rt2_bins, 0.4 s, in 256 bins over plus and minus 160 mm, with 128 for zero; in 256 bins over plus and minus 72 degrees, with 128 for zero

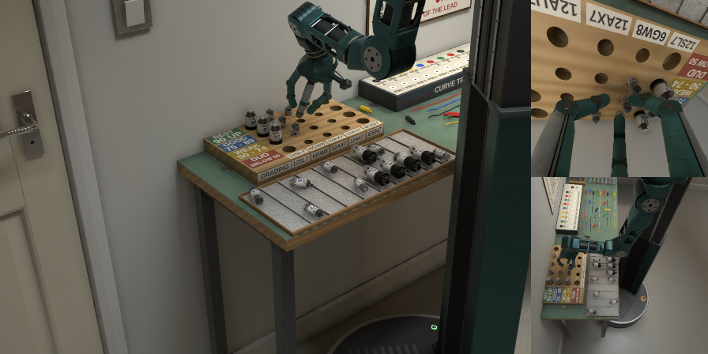R 266 -316 94, 32 -9 -94, 92 26 29, 33, tips 0 -25 153, 21 12 152, -21 12 152. Base. Camera 450 1356 859, -4 -87 -49, -100 8 -4

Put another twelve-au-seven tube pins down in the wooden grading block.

0 118 167 127 147 114 78 198 128 128 128 128 128 128 128 128 128 128 128 128
